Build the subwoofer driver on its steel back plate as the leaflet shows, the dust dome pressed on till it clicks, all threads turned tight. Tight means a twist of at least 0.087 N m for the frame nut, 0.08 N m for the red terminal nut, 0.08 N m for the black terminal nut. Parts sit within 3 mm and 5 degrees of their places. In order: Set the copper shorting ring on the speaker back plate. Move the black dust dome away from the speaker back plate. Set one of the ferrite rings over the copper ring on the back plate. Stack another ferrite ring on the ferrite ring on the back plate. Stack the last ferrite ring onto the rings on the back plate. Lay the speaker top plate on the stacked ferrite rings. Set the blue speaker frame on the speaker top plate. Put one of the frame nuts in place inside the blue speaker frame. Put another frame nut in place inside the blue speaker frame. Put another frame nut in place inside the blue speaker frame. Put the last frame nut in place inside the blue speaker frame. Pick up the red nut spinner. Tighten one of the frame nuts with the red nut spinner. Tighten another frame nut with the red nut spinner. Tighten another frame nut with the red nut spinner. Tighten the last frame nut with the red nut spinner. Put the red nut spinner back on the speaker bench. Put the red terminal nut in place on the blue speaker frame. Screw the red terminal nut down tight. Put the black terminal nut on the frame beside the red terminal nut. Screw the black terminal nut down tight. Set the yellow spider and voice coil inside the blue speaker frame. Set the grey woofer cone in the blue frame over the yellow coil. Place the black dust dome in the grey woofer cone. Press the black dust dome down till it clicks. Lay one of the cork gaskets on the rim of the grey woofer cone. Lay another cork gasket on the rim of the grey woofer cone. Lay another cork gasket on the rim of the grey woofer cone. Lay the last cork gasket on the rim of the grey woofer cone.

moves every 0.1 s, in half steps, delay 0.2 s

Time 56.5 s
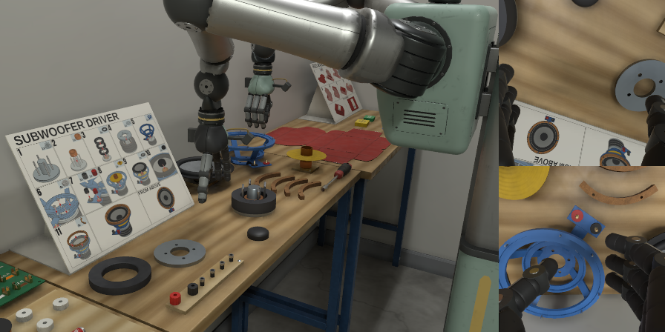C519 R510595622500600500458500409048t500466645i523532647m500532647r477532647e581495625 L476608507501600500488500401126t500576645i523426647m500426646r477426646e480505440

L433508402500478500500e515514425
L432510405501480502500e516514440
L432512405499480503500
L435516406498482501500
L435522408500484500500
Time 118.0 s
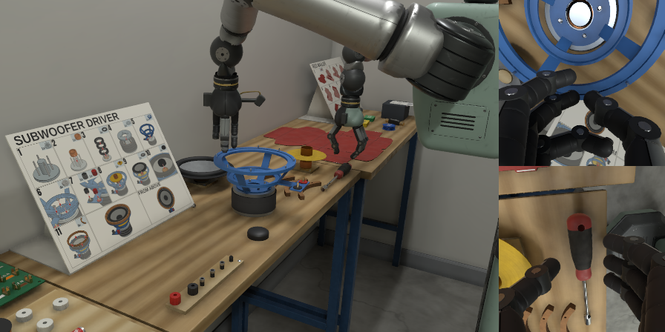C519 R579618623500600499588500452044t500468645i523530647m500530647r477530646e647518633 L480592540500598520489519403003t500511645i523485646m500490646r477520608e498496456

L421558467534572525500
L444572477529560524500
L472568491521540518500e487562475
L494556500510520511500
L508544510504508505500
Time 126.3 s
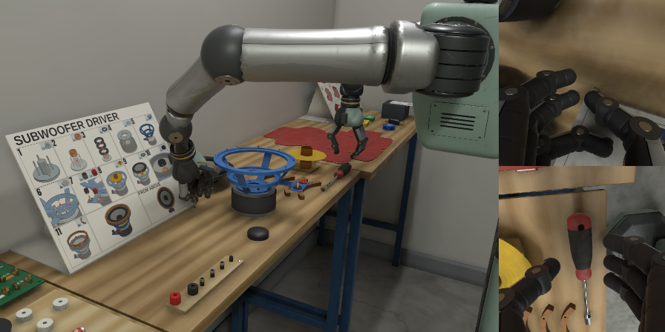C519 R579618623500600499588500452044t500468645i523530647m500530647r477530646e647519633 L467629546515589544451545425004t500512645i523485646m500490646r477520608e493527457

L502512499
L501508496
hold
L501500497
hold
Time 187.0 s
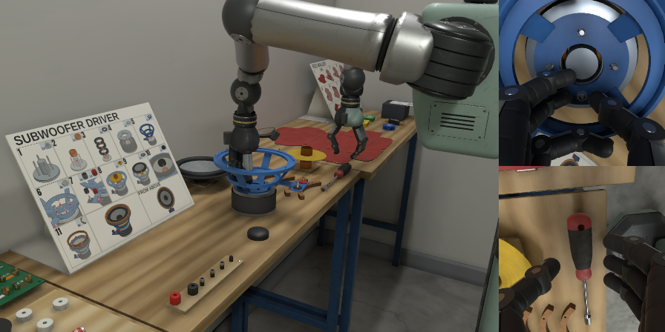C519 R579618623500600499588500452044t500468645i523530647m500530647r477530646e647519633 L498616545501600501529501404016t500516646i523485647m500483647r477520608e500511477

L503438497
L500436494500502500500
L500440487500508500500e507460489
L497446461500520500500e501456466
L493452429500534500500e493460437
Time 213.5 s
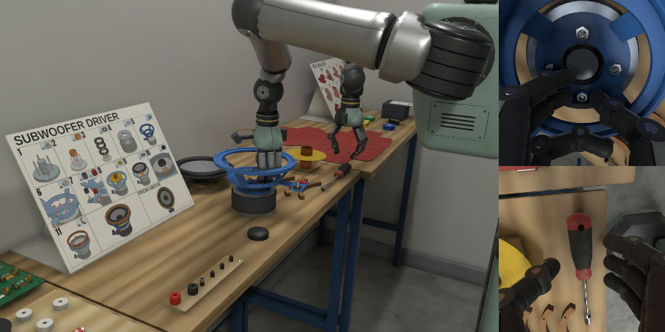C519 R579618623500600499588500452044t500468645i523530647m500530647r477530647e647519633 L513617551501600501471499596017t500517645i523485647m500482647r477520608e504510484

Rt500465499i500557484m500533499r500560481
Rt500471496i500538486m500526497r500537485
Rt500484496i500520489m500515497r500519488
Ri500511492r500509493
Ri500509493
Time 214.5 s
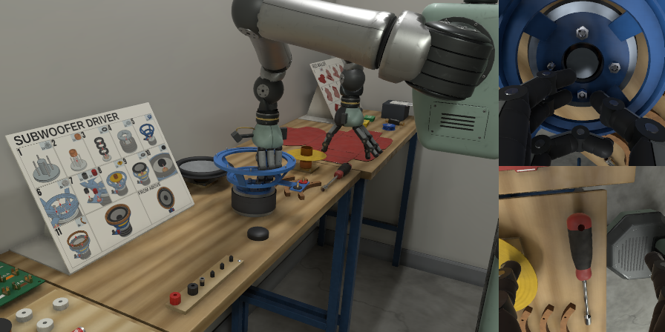C519 R579618623500600499588500452124t500428645i523603629m500570647r477603629e647519633 L513613551501600501470499596018t500517645i523485647m500482647r477520608e504507483

Rt500509499m500490499 L500440494500498500500
Rt500507499m500489499 L498442488500496500500
Rt500506500m500489500 L489452461500490500500
Rt500506500m500489500 L481464430500484500500
Rt500507500m500489500 L472476404499476498500
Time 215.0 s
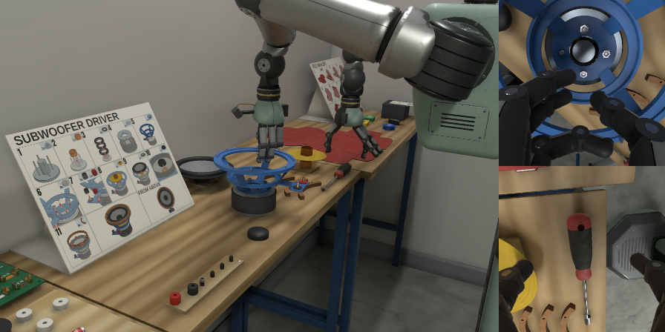C519 R579618623500600499588500452095t500441645i523603629m500554646r477603629e647519633 L512597549501600501468499595018t500518645i523485647m500482647r477520608e504498477

Rt500508500m500488500 L467484391499468498500e478480404
Rt500509500m500488500 L465490385499462498500e488474401
Rt500509500m500495500 L466496387497460499500e490490400
Rt500509500m500495500 L469502388497458499500e491506398
Rt500509500m500496500 L466504387498454501500e496512396
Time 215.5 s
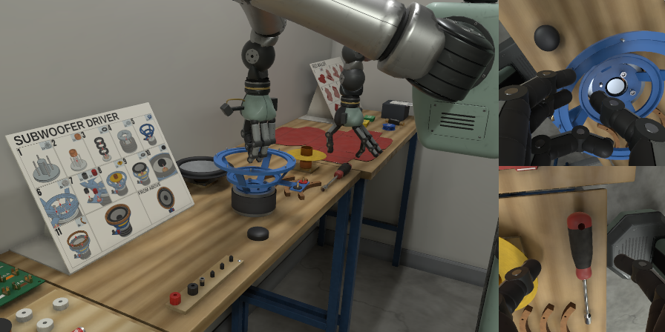C519 R579617623500600499588500452069t500450645i523603629m500537647r477603629e647518633 L504593522502600501443500582018t500518645i523485647m500482647r477520608e498493449

Rt500509500 L467508389498454501500e503514396
Rt500505500m500498500 L466510387497452499500
Rt500504500 L469514388497454499500
Rt500501500 L469518390497454499500
Rt500505499i500499501m500493499r500499501 L467522391497456499500
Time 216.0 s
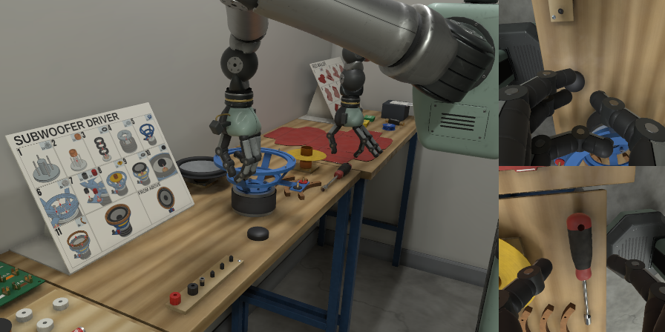C519 R579618623500600499588500452055t500461645i523603629m500533647r477603629e647519633 L494595492503600501413502550018t500518645i523485647m500482647r477520608e500499419

Rt500501500i500499500m500499500r500499500 L467528391497458499500e529530412
Rt500502500m500498500 L469534396498462501500e530532427
Rt500502500i500501499m500503500r500501499 L471542402498466501500e530536433
Ri500504496r500504496 L476558415498470501500e524548446
Ri500504496m500502500r500504496 L481568432498476501500e514544468
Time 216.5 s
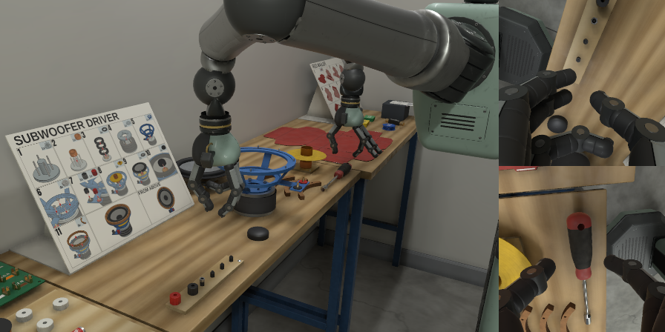C519 R579617623500600499588500452049t500463645i523599632m500531646r477599632e647518633 L485603462503600500401503512018t500518645i523485647m500482647r477520608e508508396

Rr500504496 L488564460500484500500
Ri500502498 L497550484
L503528497498498501500
Ri500502498 L503508501
hold
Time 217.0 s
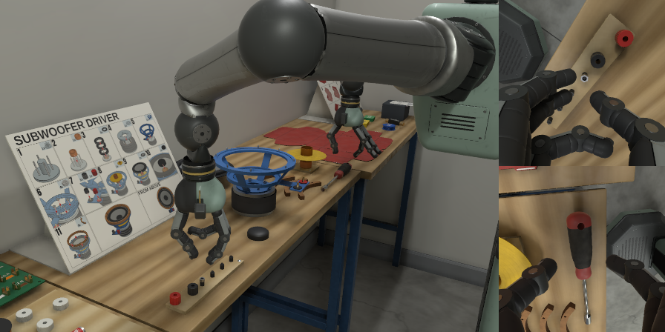C519 R579617623500600499588500452050t500465645i523599632m500532646r477600632e647519633 L481619450504600500400504496018t500518645i523485647m500482647r477520608e510516391

hold
hold
Ri500503498
hold
Ri500504496 L503498501
Ri500503497
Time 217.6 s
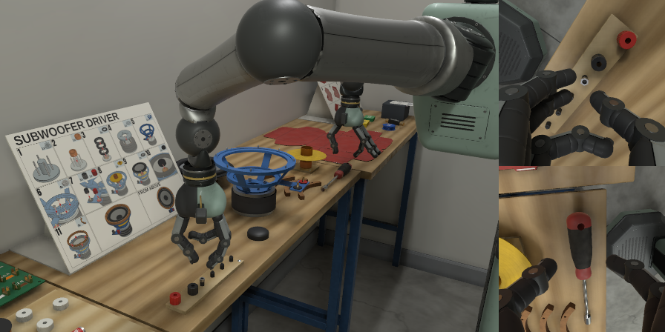C519 R579617623500600499588500452050t500465645i523599633m500532646r477600632e647519633 L481619450504600500400504496018t500518645i523485647m500482647r477520608e509516391

hold
L502500499
hold
hold
L500518500
L500536500502500499500
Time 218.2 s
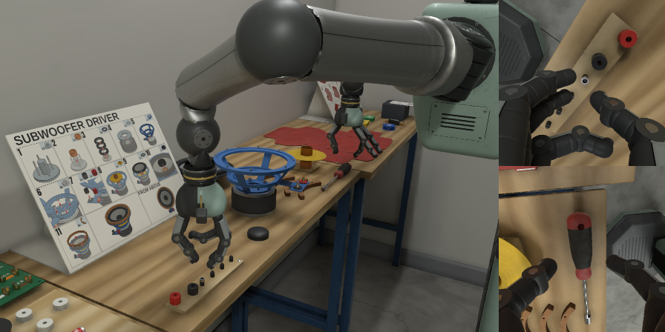C519 R579618623500600499588500452050t500465645i523602629m500532646r477600632e647519633 L481620450504600500400504496018t500518645i523485647m500482647r477520608e509516392

L500542500e493526504
L500536500
L502528499
L502518499501498502500
L503510497
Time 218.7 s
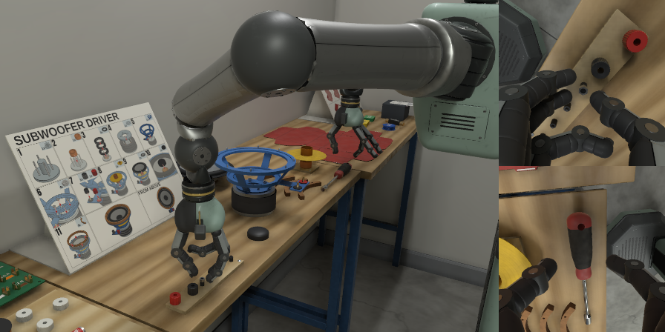C519 R579617623500600499588500452050t500465645i523602629m500532646r477600632e647518633 L480629450504600500400504495018t500518645i523485647m500482647r477520608e507521393

hold
L502500499
hold
Lt500494500m500508500
hold
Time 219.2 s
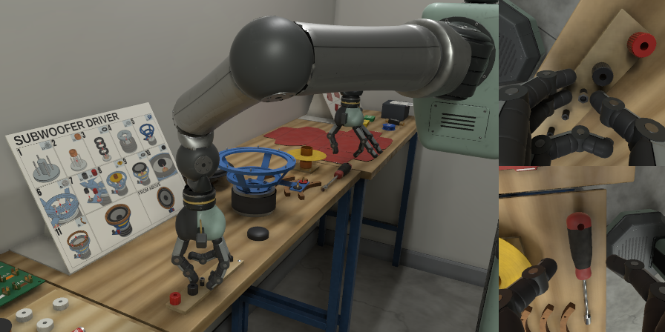C519 R579617623500600499588500452050t500465645i523602629m500532646r477600632e647518633 L481631450503600501400503495018t500518645i523485647m500482647r477520608e507522393

hold
hold
Lt500496499m500504499
Lt500494498m500506498
Lt500492497m500508497
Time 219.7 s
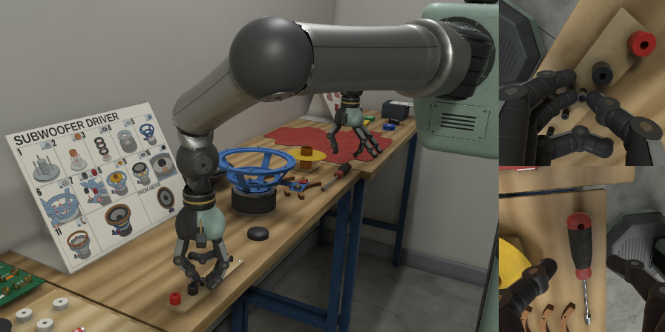C519 R579618623500600499588500452050t500465645i523602629m500532646r477600632e647518633 L480631450503600501400503495007t500513646i523485647m500488647r477520608e507522393

Lt500491496m500509496
Lt500491496m500510496
Lt500491496m500512495
hold
hold
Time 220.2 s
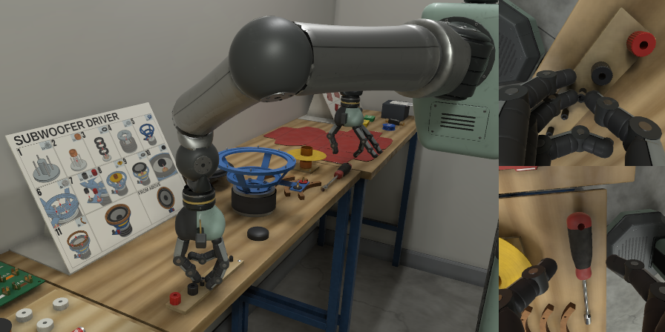C519 R579618623500600499588500452050t500465645i523602629m500532646r477600632e647518633 L480631450503600501400503495005t500512645i523485647m500489647r477520608e507522393

L504496499
L504494499
L502494499
hold
hold
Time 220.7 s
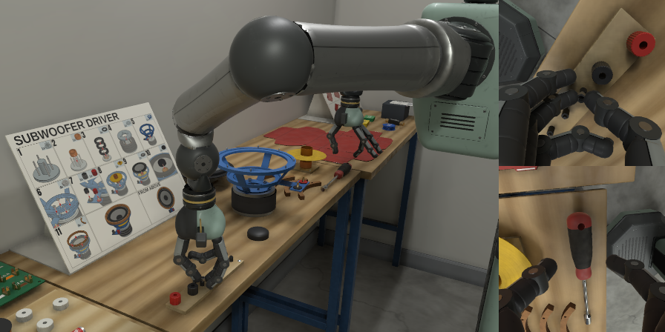C519 R579617623500600499588500452050t500465645i523602629m500532646r477600632e647518633 L481630450504600501400504495005t500511645i523485647m500489647r477520608e508522393

hold
L502502499
hold
L501502497
Lt500500501m500502499
Lm500504498
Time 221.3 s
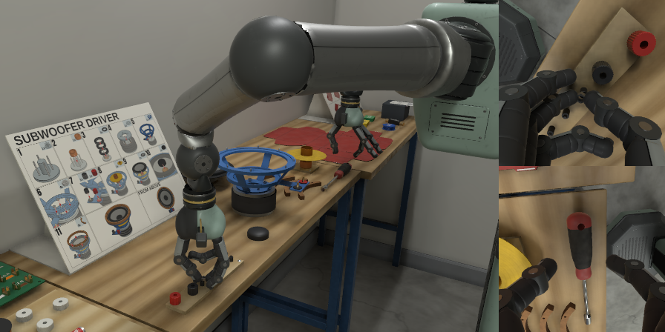C519 R579618623500600499588500452050t500465645i523602629m500532646r477600632e647518633 L481631450503600501400503495005t500511645i523485647m500489647r477520608e507522393

Lm500506498
L502500499t500510500m500498499
Lt500510498m500492500
Lt500508496m500493499
Lt500506498m500493500
